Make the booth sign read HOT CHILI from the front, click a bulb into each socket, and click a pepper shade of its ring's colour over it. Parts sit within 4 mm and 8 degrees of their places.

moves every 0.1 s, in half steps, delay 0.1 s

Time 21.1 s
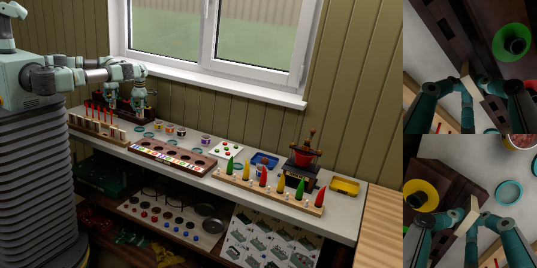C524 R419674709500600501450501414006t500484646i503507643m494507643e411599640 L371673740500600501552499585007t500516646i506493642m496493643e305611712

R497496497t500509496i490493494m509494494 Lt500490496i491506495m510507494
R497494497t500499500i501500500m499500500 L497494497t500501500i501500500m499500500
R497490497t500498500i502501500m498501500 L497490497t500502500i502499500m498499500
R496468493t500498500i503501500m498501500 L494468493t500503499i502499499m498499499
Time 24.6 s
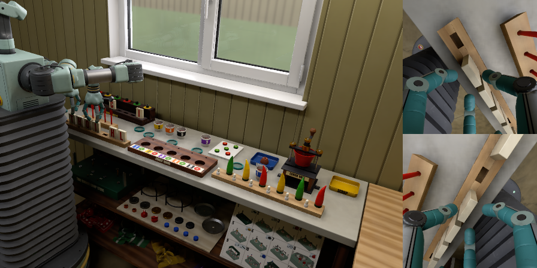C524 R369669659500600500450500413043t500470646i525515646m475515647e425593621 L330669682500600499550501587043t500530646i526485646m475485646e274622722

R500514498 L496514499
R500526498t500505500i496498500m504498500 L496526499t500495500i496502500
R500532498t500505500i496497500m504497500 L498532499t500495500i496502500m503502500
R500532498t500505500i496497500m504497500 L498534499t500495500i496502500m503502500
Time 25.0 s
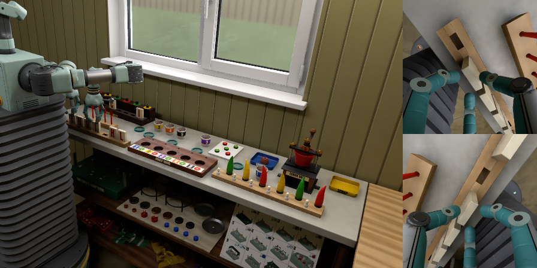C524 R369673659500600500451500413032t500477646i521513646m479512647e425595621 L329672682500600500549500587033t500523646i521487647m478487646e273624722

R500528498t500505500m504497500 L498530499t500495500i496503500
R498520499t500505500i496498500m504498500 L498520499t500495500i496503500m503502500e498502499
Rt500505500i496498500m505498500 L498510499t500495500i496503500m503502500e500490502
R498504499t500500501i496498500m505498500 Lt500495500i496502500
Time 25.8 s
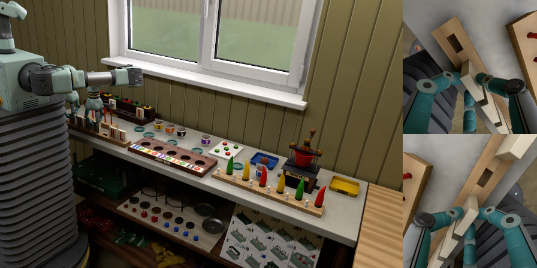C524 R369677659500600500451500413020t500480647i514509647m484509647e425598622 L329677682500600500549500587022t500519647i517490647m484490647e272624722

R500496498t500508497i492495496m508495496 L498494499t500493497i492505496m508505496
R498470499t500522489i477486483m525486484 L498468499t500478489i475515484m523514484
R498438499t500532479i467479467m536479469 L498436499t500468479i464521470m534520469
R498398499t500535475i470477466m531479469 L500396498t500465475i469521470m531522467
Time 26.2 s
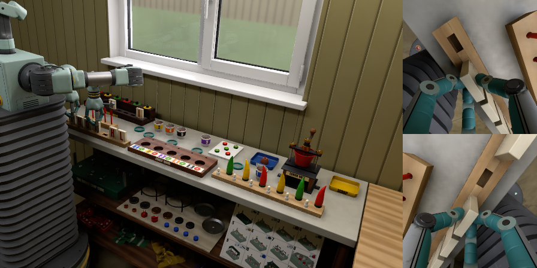C524 R369674660500600500451500413007t500483646i504507643m494507643e425596621 L329674682500600500549500587007t500517646i506493642m495493643e273622722

R498372499i469478466m531479469 L500370498t500466476i471521470m530522468
R500358500t500533477 L500356502
R502358508 L503356512t500467477
R512382540 L512384547
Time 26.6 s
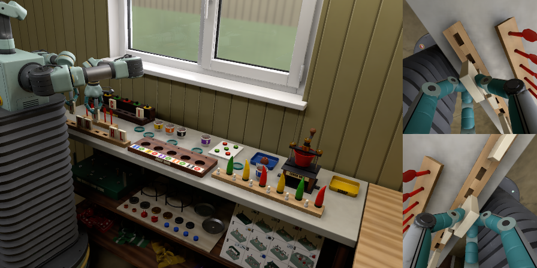C524 R369654660500600501451501413007t500484645i504508643m494507642e425583619 L329653682500600500549500587007t500516645i505492642m495492643e276608725

R526414578 L524418585500502502500
R536450610498502500500 L532454620
R543474629500504500500 L537476637500504500500
R545488635 L538488643e479478505
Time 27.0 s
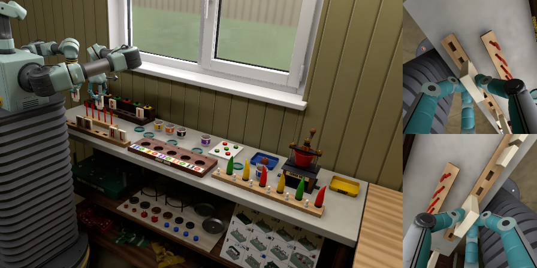C524 R374643674500600500450500413007t500484645i504508643m494507642e421576623 L334643697499600500550500587007t500516645i505492642m495492643e272597726

R547492637501504498500 L537492645502504500500
R547494637501504498500 L538492643502504500500
R547496635 L538494643
R548506630502504500500 L539502639
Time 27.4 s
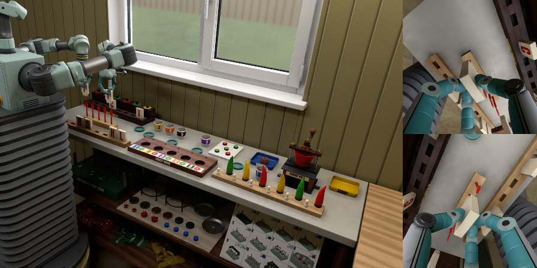C524 R381643696500600499449500414007t500484645i504508643m494507642e413576634 L340642720499600500552501586007t500516645i505492642m495492643e271594726

R546518624 L540514632502502500500
R545544606 L539540614
R541568587 L538564593502502500500
R538588567 L537586571
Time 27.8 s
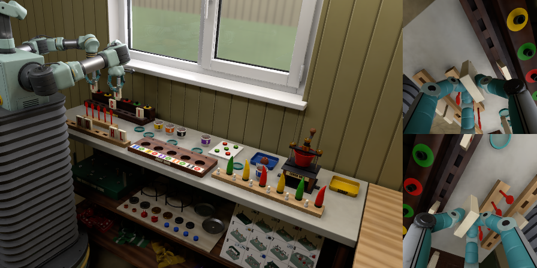C524 R387646713500600500448499415007t500484645i504508643m494507642e405579643 L345646738499600499552501585007t500516645i505492642m495492643e275593725

R535596555 L535596557
R532590545 L531592548
R526578539 L527580541
R518552522 L517552527
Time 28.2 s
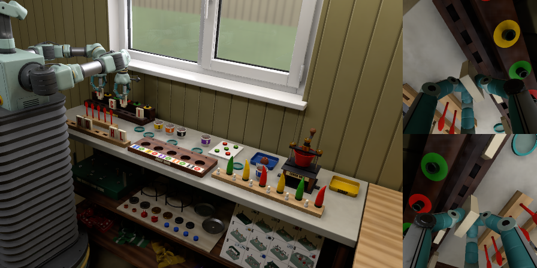C524 R393662723500600500448500415007t500484645i504508643m494507642e395593653 L351662749499600499553501585007t500516645i505492642m495492643e286602723

R509526510 L509528512
hold
hold
hold
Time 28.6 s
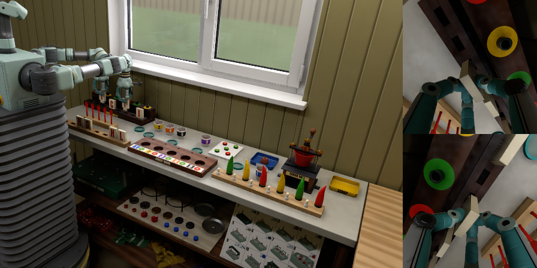C524 R395666725500600500448500415007t500484645i504508643m494507642e392596654 L353666751500600500553500585007t500516645i505492642m495492643e288604722

R499498494
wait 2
R498498492 L499496494
R498496490
hold
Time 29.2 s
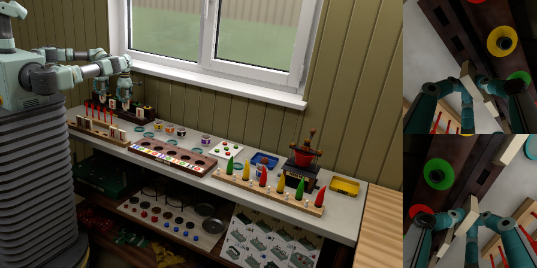C524 R395666725500600500448500415007t500484645i504508643m494507642e392596654 L353666751500600500553500585007t500516645i505492642m495492643e288604722

R498496492
hold
hold
R502502491502498501500 L499502496501502498500
R504506491503496503500 L499508496
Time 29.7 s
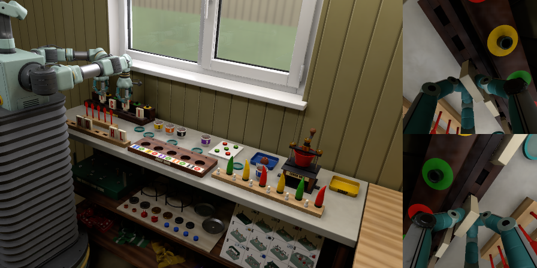C524 R395666725500600501448501415007t500484645i504508643m494507642e393596654 L353666751500600500553500585007t500516645i505492642m495492643e288604722

R504512491 L499514496
R502516491 L499516496502500500500
R500520494 L499520496
R499522494 L499522496
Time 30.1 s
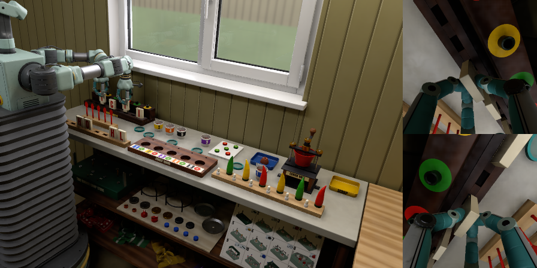C524 R395668724499600501449501414007t500484645i504508643m494507642e395597653 L353668751501600501553499585007t500516645i505492642m495492643e287605722

R499524494 L497524497
R499522494 L497522497
R499518494 L500518498
R499512496 L500510498
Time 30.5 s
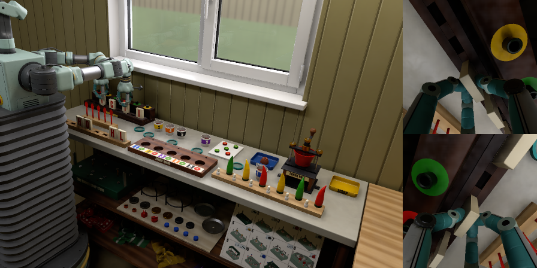C524 R395673724499600501449501414007t500484645i504508643m494507642e394600653 L353673751500600501553499585007t500516645i505492642m495492643e287608721

L499504496
hold
R499498494
L499498496
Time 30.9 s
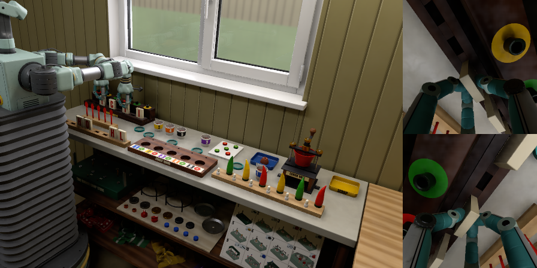C524 R395674724499600502449501414007t500484645i504508643m494507642e394601653 L353673751501600501553499585007t500516645i505492642m495492643e288609721

hold
hold
Rt500518491i482487486m517488487 Lt500482490i484512487m517513486
Rt500499500i499500500m501500500 L499496496t500499500i499500500m501500500
R499496494t500499500i501501500m499501500 L499494496t500501500i501499500m499499500
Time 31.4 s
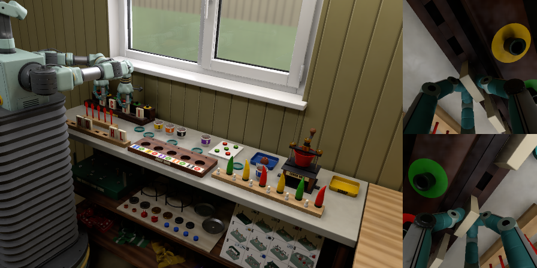C524 R395673724499600502449501414008t500483646i504508644m494508643e394601653 L353673751501600501553499585008t500517646i506492642m495492643e288609721

R499492494t500498500i502501500m498501500 L497490497t500502500i502499500m498499500
R499466494t500497499i502501499m498501499 L497464497t500503499i503499499m498499499
R500436492t500492500i511504501m492503501 L498434490t500508500i509497501m490496501
R502404477t500487500i516506502m486505502 L494414460t500512500i514495503m485495502e484460510
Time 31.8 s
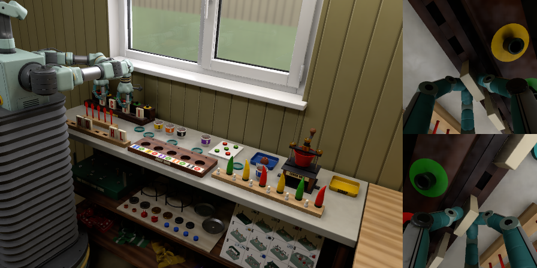C524 R395670724499600501449501414017t500478646i509510644m490510643e395598653 L353670751500600501553499585017t500522646i510490642m491490643e287606722

R505394453t500492501i515505502m486505503 L489416424500498500500t500508501i514496504m486496503e472468513
R508418418i510503501m490503502 L483438391i510497503m490497502
R513454387498500500500i506501501 L481462369i506498501
R517486364t500501500m497501501 L478482357500498500500m497499501
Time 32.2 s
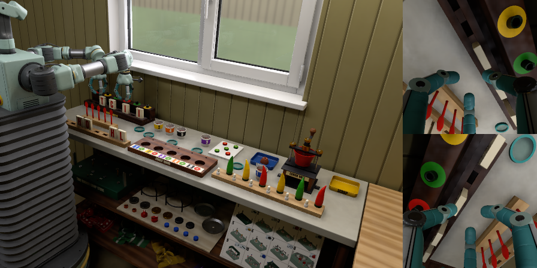C524 R396658717499600502449501414040t500470646i523515646m477514646e402589648 L351660740501600501553498585040t500530647i523486646m477486646e282602724

R519502355 L480492348498496500500i502500500
R518506351498498500500 L478494347
R517506349 L477494345m499500500
R515506348 L475492345498498500500
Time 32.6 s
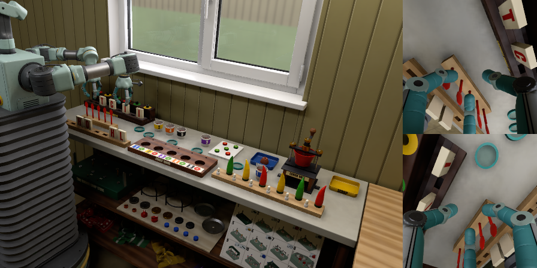C524 R400658695499600501449501414042t500471646i525515646m475515646e418586630 L348658717501600502551498586043t500530647i525486646m475485647e278604725

R517508349 L475492345498498500500e532526488
R517508349 L478492347498498500500e545528482
R518508351498498499500 L478496349498498500500
R518508351 L479514361498496500500
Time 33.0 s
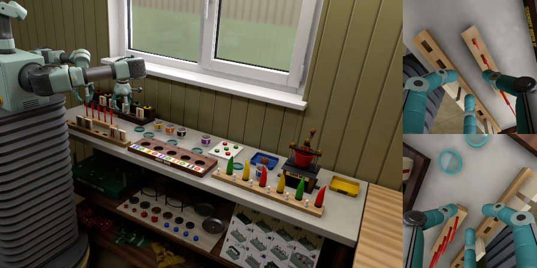C524 R403659669499600501450501413042t500471646i525515646m475515647e431585605 L345657690501600501550499587043t500530647i525486646m475485647e284608723

R516508352 L479536377
R516514353 L484560413
R514520360 L490570451
R511536390 L495558481
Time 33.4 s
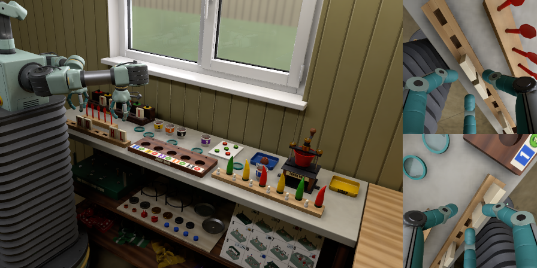C524 R407662646500600501450501413042t500471646i525515646m475515647e436587584 L343665674500600501549499587043t500530647i525486646m475485647e290616719

R506550426
R500544461
R498528484
hold
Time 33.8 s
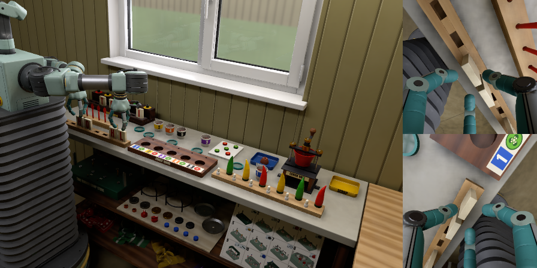C524 R408669637500600500451500413042t500471646i525515646m475515647e437591575 L343669674500600500549500587043t500530647i525486646m475485647e289619718

R498502499
hold
hold
hold
hold
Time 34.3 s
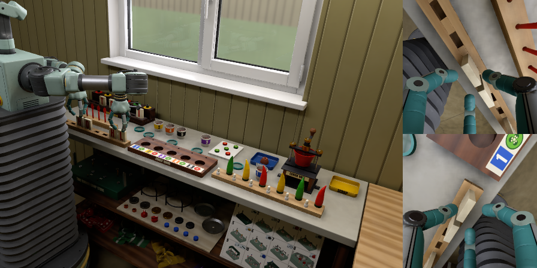C524 R408669637500600500450500413042t500471646i525515646m475515647e437591575 L343669674500600500549500587043t500530647i525486646m475485647e290619718

R496496501 L496498501
R497496503
R497496503 L494498501
R497496503 L496498501
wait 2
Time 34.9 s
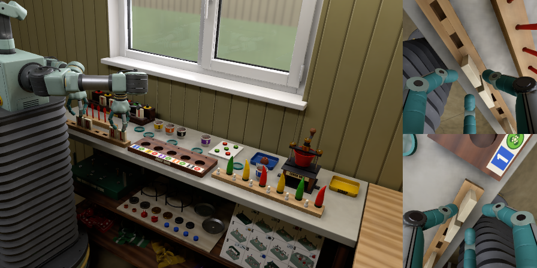C524 R408669637500600500451500413042t500471646i525515646m475515647e437591576 L343669674500600500549500587043t500530647i525486646m475485647e289619718

hold
R498506499500498498500t500505500i496497500m504497500 L496504499t500495500i497502501m504503500
R498514499 L493512498
R498526499t500505500m504497500 L491524498t500495500i496502500m504503500
R498532499t500505500i496498500m504498500 L494532500t500495500i495503500m505503500
